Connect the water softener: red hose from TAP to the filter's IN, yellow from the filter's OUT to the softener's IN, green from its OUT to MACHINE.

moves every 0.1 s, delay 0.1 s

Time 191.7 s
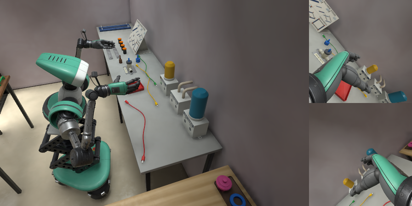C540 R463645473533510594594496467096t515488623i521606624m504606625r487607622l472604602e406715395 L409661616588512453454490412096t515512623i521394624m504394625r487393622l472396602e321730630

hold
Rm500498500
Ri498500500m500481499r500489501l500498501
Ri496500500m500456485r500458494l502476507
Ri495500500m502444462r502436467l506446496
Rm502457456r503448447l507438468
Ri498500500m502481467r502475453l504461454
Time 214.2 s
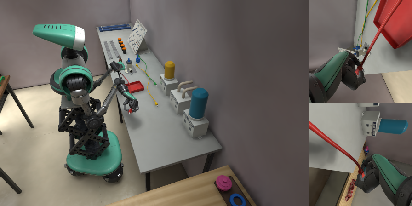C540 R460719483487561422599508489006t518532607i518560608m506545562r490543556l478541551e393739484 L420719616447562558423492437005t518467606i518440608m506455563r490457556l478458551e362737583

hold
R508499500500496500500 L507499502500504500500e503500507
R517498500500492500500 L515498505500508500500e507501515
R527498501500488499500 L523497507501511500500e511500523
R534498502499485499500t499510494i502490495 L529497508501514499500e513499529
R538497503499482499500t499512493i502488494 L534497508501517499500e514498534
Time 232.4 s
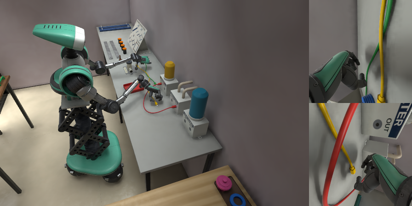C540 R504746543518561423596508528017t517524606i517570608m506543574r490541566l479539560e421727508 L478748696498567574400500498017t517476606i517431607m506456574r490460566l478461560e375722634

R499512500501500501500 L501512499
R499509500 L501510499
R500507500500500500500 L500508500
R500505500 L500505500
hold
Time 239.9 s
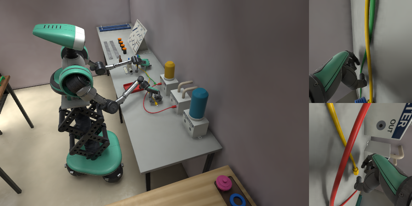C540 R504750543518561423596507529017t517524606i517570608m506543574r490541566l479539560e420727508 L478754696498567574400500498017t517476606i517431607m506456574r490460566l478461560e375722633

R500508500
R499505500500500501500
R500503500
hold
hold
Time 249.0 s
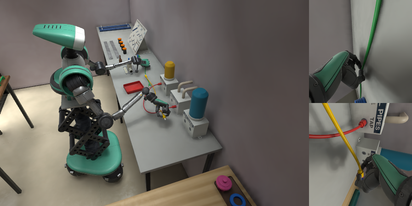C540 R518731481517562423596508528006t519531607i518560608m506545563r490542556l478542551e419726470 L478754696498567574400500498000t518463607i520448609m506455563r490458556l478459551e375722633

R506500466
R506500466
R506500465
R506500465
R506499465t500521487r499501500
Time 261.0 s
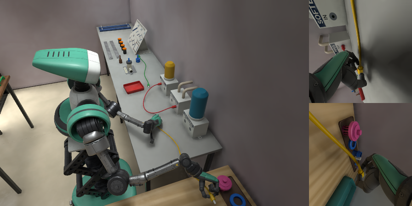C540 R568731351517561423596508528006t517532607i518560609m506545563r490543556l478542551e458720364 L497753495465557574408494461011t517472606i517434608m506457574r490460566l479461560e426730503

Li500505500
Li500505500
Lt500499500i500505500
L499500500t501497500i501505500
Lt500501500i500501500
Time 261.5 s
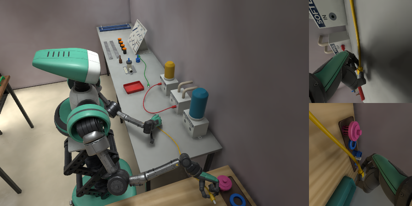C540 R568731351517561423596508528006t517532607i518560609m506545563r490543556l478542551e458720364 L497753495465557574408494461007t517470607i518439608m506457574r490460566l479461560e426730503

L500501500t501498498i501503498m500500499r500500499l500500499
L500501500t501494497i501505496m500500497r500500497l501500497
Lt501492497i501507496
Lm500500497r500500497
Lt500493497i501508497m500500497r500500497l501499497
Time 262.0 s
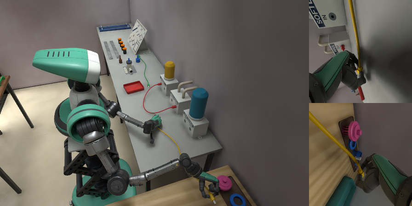C540 R568731351517561423596508528006t517532607i518560609m506545563r490543556l478542551e458720364 L497753495465557574408494461006t518469606i518440607m507457571r490460563l479461557e426730502

Lm500500497
Lm500500497r500500497
Lm500500497r500500497l500500498
R499498505500498500500 L500496503500502500500t501488493i502513493m500500497l500500498
R498496514500494500500 L499488507500506500500t502481489i504519489r499499498e499501515
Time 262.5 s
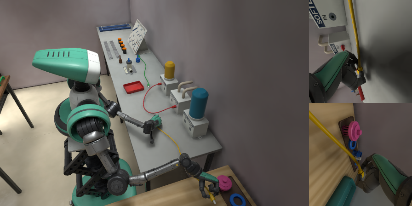C540 R568731351518561423595508529006t517532607i518560609m506545563r490543556l478542551e458720364 L497752495465557574408494462006t518468607i518440608m507457566r491460559l479460554e425730503

R497494525500490499500 L498478511501510500500t502480488i504519488m500499498l500499498e498501525
R496491535500486499500 L498469514501514500500t502479488i504520488r499499499e497501530
R495490542500483499500 L497464516500516500500t502479487i504520487m500499498r500499499e495501532
R494489546499482499500 L497461516500518500500r500499499l500499499
R493488549500481499500 L496460515501518500500
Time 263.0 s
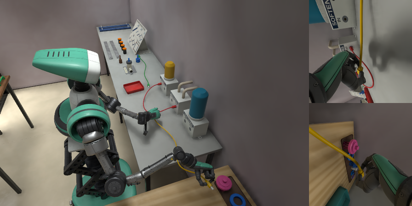C540 R566727370538560430585507552006t517532607i518560609m506545563r490543556l478542551e454721362 L497737503486557581401495486006t518468607i519440608m507456563r490459557l479459552e423731518

R493488551500481499500 L496460515501519500500
R492489551500481499500 L498463517501519500500m500499500r500499499e492497526
R491489552500481499500 L500467520501518500500e487500521
R491489552500481499500 L502472524501518500500e484499523
R490489551500481499500 L504476529501519500500
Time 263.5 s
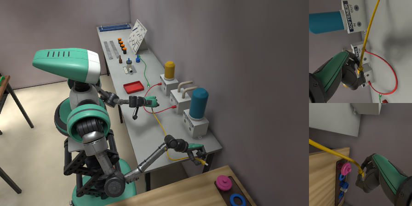C540 R563721398562558447562506578006t517532607i518560609m506545563r490543556l478542551e454720362 L497718512514555582402495521006t518468607i519440608m507455563r490458556l478458551e417730532

R489489551500482499500 L507482534501519500500
R489489551500482499500 L509486538501519500500
R488489551500482499500 L511490541501519500500
R487490551500482499500 L511492543501519500500
R486490551500482500500 L510493544500519500500
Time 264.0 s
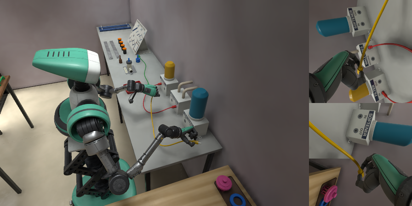C540 R557715426577556469534506594006t517532607i518560609m506545563r490543556l478542551e459719365 L503711533541554573415494553006t518468607i519440608m507455563r490458556l478458551e403723552

R486490550500482500500 L508493543500519500500
R485490549500482499500 L506494542500519500500
R484490549500482499500e513500516 L505494541500519501500
R483490550500482499500e514500519 L503494541500519501500
R483490549500481499500e515499519 L501494541500519500500e476466521
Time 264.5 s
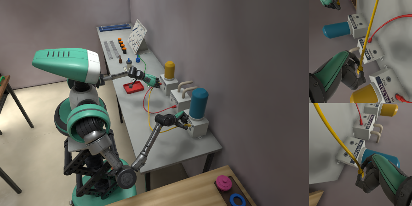C540 R548710453584554495502507600006t517532607i518560609m506545563r489543556l478542551e467719372 L507708555563554556438492578006t518468607i519440608m507455563r490458556l478458551e387706569

R483491549500481499500 L499495541500519500500e481470516
R482492548500482499500 L498495541500519500500e488477511
R484502544500483500500 L499505537500518500500
R489520537500485500500 L500524530500515500500
R496536526500490500500 L503539520500510500500
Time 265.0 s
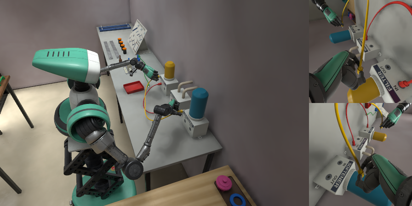C540 R540710478582553520471508596006t517532607i518560609m506545563r489543556l478542551e472719382 L507711574578553534465492593006t518468607i519440608m507455563r490458556l478458551e382699573

R501545512 L505545509
R504542503 L505541502
R503534500 L503531500
R502522500 L502520500
R501512500 L501512500500500500500
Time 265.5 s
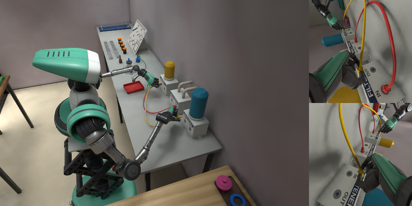C540 R541729482582553523468508595006t517532607i518560609m506545563r489543556l478542551e467723382 L509729577579553531468492594006t518468607i519440608m507455563r490458556l478458551e384707568

R500506500 L500506500
R500502500
hold
hold
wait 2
R502506501499499503500 L502508500499500503500
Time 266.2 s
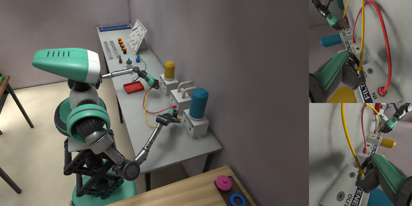C540 R541731482582553523468508595006t517532607i518560609m506545563r489543556l478542551e467723382 L509731577579553531468492594006t518468607i519440608m507455563r490458556l478458551e384707568

R504512502498499507500 L505517500498501506500
R505517502497500510500 L507523500498501507500
R505517502496500510500 L507523501498501507500
R505513502497500507500 L507516501498501505500
R506508502499500504500 L506508501
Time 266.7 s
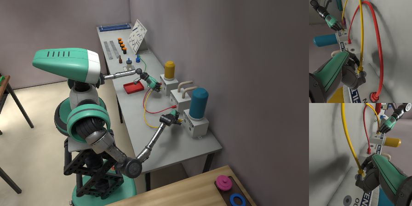C540 R543738483574564521466508594006t517532607i518560609m506545563r489543556l478542551e471722386 L512741577574562528470492595006t518468607i519440608m507455563r490458556l478458551e391710567

R505504501 L504503501500500501500
R503501501 L503500501
hold
hold
hold
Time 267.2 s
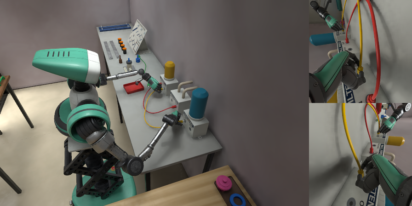C540 R545740484572566521466507594006t517532607i518560609m506545563r489543556l478542551e471721387 L513742577573563528471492595006t518468607i519440608m507455563r490458556l478458551e394710566

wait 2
R501500500
R502500500 L500500500
R503500500 L502500500
R503500500 L503500500
R503500501t503520488i505479485 L504500501
R504499502 L504500501t503479486i503520487
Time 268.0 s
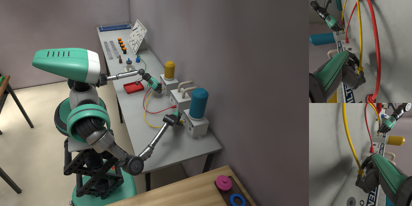C540 R547740484572566521466507594006t517532607i518560609m506545563r489543556l478542551e472721388 L514742578573563528471492595006t518468607i519440608m507455563r490458556l478458551e395710566

R504499502 L504500501
R505499501 L504500501
R506499501 L505499502
R507500501 L506499503
R507500501499500500500 L506500503
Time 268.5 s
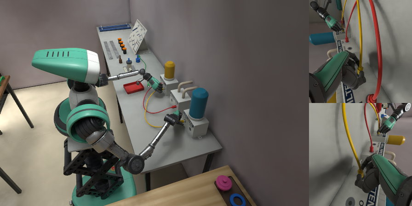C540 R548740485572566521466507594006t520532607i518560608m506545563r489543556l478542551e473720389 L516742578573563528471492595006t519468607i519440608m507455563r490458556l478458551e397710566

hold
hold
hold
hold
hold
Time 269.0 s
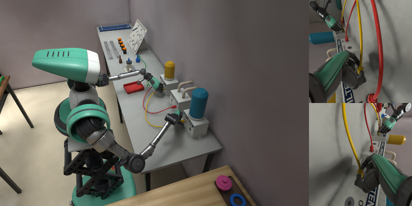C540 R549740485572566520466508594006t520532607i518560608m506545563r489543556l478542551e473720390 L517742578573563528471492595006t519468607i519440609m507455563r490458556l478458551e398710565

hold
Rt499518490i504482489 Lt501482490i502518489
R502500499t499508496i501492496 L500499500t500492496i500508496
R501500499t500499500i500500501 L499499500t500501500i499500500
R499500499i500501500 L498500499i499499500
R495500497502500496500t500498500i500502500 L495500498500500497500t501502500i501498500
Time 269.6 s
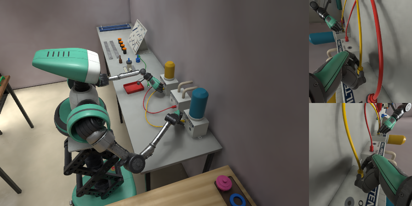C540 R548740485572566520466508594007t520531607i518561608m506545563r489543556l478542551e473720390 L517742578573563528471492595007t519469607i518439609m507455563r490458556l478458551e397710566

R490501496503500493500t500497500i500502500e485510490 L491500497501500495500t501503500i501498500
R488501495503500491500t500496500i500503499 L488499496502500495500t500505501i500496500
R490500496502500492500t500498500 L489498497502500495500t500503500i500496500m500500501r500500501l500500501
R494500498501500495500t499500499i500503499m500499505r500500503l500500502 L494500498t499500499i499497499m500501505r500500503
Rt498501499m500499506r500498506l501498505 Li499500499m500502507r500501504l501502505
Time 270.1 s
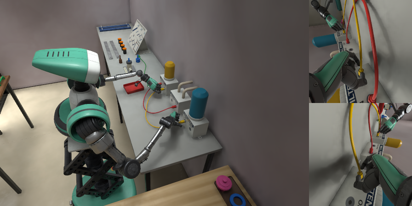C540 R544740483580556523467508594012t520527607i518565607m506545564r490543557l478542551e467724385 L512742577577556529470492595014t519473607i519434609m507455564r490458557l478458552e390712565

Rm500500506r500499504l500498503 Lt499499499m500502508r500502507l500501503
Rm500500506r501497504l501498505 Lt499499500m500500506l501503504
Rm500499505r500499505l501499504 Lm500500504r500500504l501502503
Rm500499504l501499504 Lr500500502
Rt499501500r500500502 Lr500500502l500500502
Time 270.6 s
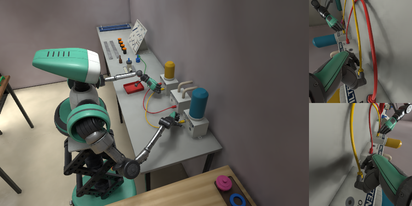C540 R544740483580556523467508594012t518528606i518566607m506544573r490540565l479539558e467724384 L512742577577556529470492595011t518471607i518435608m507457573r490459564l479462557e390712565

Rm500500501r500500501l500500501 Lm500500501
Rt500503500i500498501 Lt500498500i500503500l500499502
R500500499t500505500i500496501 Lt500495500i500505500
R501500499i500495500 L500500501
R502500500 L501500501t500498499i500502499
R503500501 L503500501t500493496i501507496m500500498r500500498l500500498
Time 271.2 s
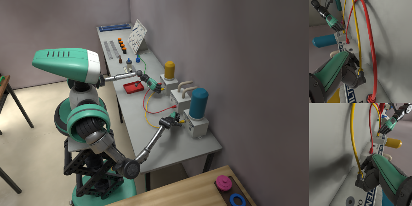C540 R545740483580556523467508594004t517533607i518561608m506544574r490540566l479539559e467724385 L513742577577556529470492595004t518467607i518439608m507457574r490460566l479461560e390712565

R506501502t501501498i501496498 L506500502t500499500i500501500m499500500r500500501l501500500
R509501502t500499500i500499500 L508501503t500498499i501505499m500500499r500500499l500500499
R512500502t500500499i500497499 L511501505t500498498i501505498m500500497r500500497l500500498
R516500502t500504498i501495498m500500497r500500497l500500498 L514501507t500498499r500500497l500500497
R519501503t499507497i501493497l501500497 L517502509i500505499m500500497r500500497
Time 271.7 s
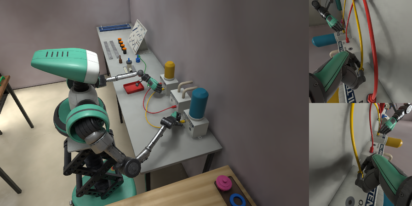C540 R547740484579556523467508594002t520534604i519559605m506544572r490540564l478539559e469723387 L515742578578556529471492595001t519465604i519441605m507457570r490460563l479461557e394712564

R521502504t499506498i501494498m500500497r500500497 L519503509m500500497r500500497l501499498
R521504504i501493499m500500497r500500497l501501497 L519504509t499497500m500500497l501499498
R521505503t498506499m500500497r500500497 L517506509i501507500m500500497r500500497l501499498
R521505503t498507499i501491499m500500497l501500498 L518506510t499495500m500500497r500500497l500500498
R521505503t498508498m500500497r500501497l500500498 Li501508499m500500497l500500498
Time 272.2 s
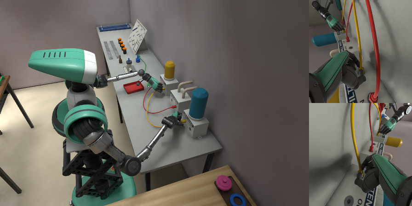C540 R548740484580556524467508594002t521535604i519560605m507544568r490540560l479540555e470722388 L516741578578556528471492595001t520465603i519441605m507457567r491460559l479460554e397712564

Rm500500497l500500498 Lm500500497r499499498l500500498
Rm500500497r500501497l500500498 Lm500499498l500499498
Rm500500497l500501498 Lt498494499i501509499m500499498r499499499
Lm500499499r500499499l500499499
Rm500501498r500501499 Lm500499499r500499499
hold
R521505503t498507498l500501499 L517506509r500499499
R513503501r499501499 L510504506
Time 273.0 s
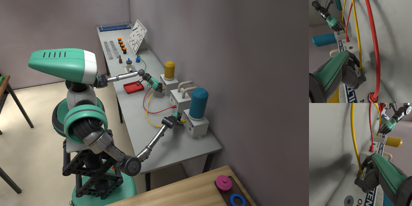C540 R548740484580556524466508594002t521535604i519560605m507545563r490542557l478541552e470722388 L516741579578556528471492595002t520465603i519441605m507455563r490458556l478459551e397712564

R505501499 L502502502
R499501498 L497501499500499500500e486496505
R496500497r500501500 L494500497r500499500
R496500497 L495500498
Rt500508497i502490496 Lt501491496i502509496
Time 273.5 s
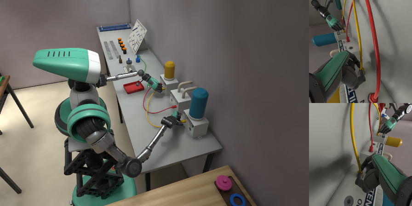C540 R547739484580556523467508594001t518535605i518558608m507545563r490543556l478542551e469723385 L515741578578556529470492595001t517465605i519443607m507455563r490457556l478459551e392711566

Ri502490495
hold
Rt501508497
Lt502491496i501509495
hold
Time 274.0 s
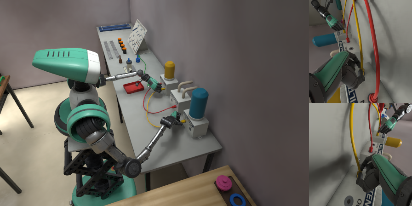C540 R546739484580556523467508594000t517536606i519558608m507545563r490543556l478542551e468723385 L514741578578556529470492595000t517463606i519444608m507455563r490457556l478459551e391711566

hold
R501501499t501504498i500495497 Lt501496498i500505497
Rt500500499i500499500 L500500500t500501500i501500500
Rt500499500i500501500 Li500499500
R501498499t500498500i500502500 L500498500t500502500i500498500
R497489498t500497501i500503500 L498491499t500503500i500497500
R494479498501501500500t500496501i500503500 L495483498t500507502i499493500m500501503r500502502l500501501
R495473498501506500500t500491501i499509500m500499504r500498503l500499503 L490474498500497500500t500511501i499489500m500502507r500503504l500501503
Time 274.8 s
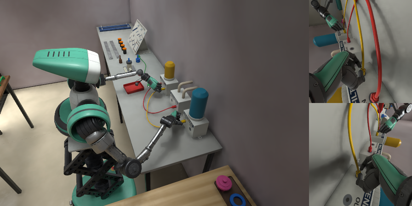C540 R546735483580556523468508594004t517534606i519561608m507545563r490543556l478542551e469723384 L513738577577556529470492595005t517467606i519440608m507455563r490457556l478459551e390710567

R500473499500512500500t500491501i499509499m500499506r500499503 L488471500500494500500i498490500m500502507r500502507l501503504
R506482500500516500500r500498506l501498506 L490476505499490500500m500501507l501501505
R512493501500518501500t500497500i499503500m500500506r500500504l501499504 L493485510499487501500t500501500m500500505r500500504
R514499500500520501500m500500506r500499503l500500503e495510527 L495490512499485501500l500500502
R512500499501520500500r500500502l500500502e493509527 L496492513499484500500m500499502r500500502l500500502
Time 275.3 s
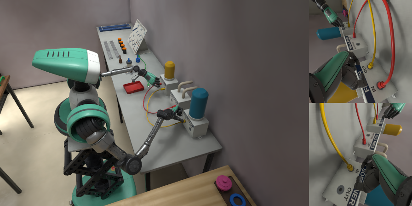C540 R549728482582557500495507600017t517525607i517570608m507544571r490541562l478540557e468725394 L508727581570557543452492588017t517475607i517430608m507457573r490460564l479461557e383703571

R509500498501520500500r500500502e493507525 L495492513500484500500r500500502
R508499497500520500500r500500502e495505524 L494492513500484500500l500500502
R506500496500519500500r500500502l501500501e498502521 L494493514499484500500
R508500493500520499500e506496513 L494494514499484500500
R510501492500521500500r500499501l501500501e513491507 L495494514499484501500
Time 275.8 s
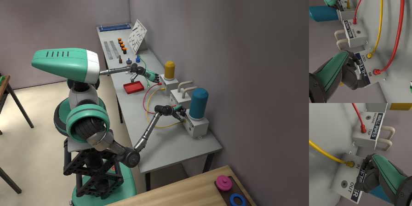C540 R551728480577558474528506596015t517525607i519567606m507544574r490541565l479540559e466727404 L504723589555558561429494570017t517475607i517430608m507456574r490460566l479461559e380701571

R511501490500522500500r500499501e513490510 L496495514499484501500
R511502489500523500500i498505502m500500501e513489511 L496494514500483500500
R509502489500523500500i497507503e515486510 L495494514500483501500
R508503488499523501500i497508503e518484510 L494495514499484501500
R508503486500525501500i497507502e517484512 L495495513499484501500
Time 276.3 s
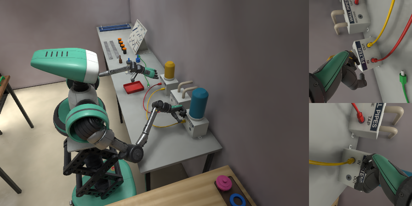C540 R548728477565559451557505582016t517525607i519569608m506543574r490540566l479540559e472722407 L498720598534559573412494547017t517475607i517430608m507456574r490460566l479461559e381705569

R507503486500526501500i497505501e512488518 L495496512500484501500
R505502488500527501500i496504500 L496494512500484501500
R501502490500527502500 L495495512500484501500
R497502491500526502500i496503499 L494495512500484501500
R492502493500525502500 L493494511500484501500
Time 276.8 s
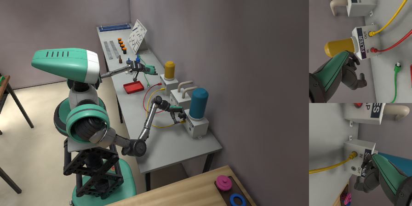C540 R545729472542560432583505556017t517525607i517571609m506543574r490540566l479540559e474720415 L493717604512560579402493520017t517475607i517430608m507456574r490460566l479461559e385708568

R487502495500524502500i497502499 L492494510499484501500
R482501498500523502500i498499499 L490493509499484500500
R479500500500521501500i500497499 L489493508500484500500
R478500502500519501500 L491494507500486500500
R480500502500517501500e486500525 L493495505500488501500
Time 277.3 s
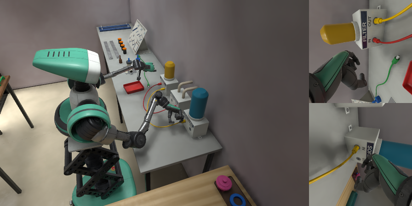C540 R535730470512561422598507520018t517525607i517571608m506543574r490540566l479540559e472717428 L488714609489561578401493491017t517475607i517430608m507456574r490460566l479461559e391710567

R484500502500513500500i500499500e479504526 L495496504500491501500
R488501502500509500500i500499500e480504521 L496497503500493500500
R493500501500505500500e489502512 L498498501
Re496501505
hold
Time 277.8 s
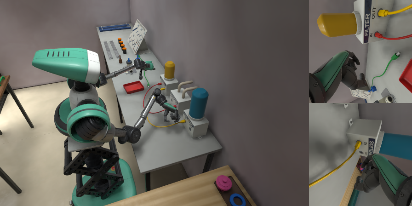C540 R529730471500562421600507505017t517525607i517570608m506543574r490540566l479540559e464719436 L486713610481561576402492481017t517475607i517430608m507456574r490460566l479461559e393710566

hold
hold
B500502500
B500507500
B500513500
B500518500
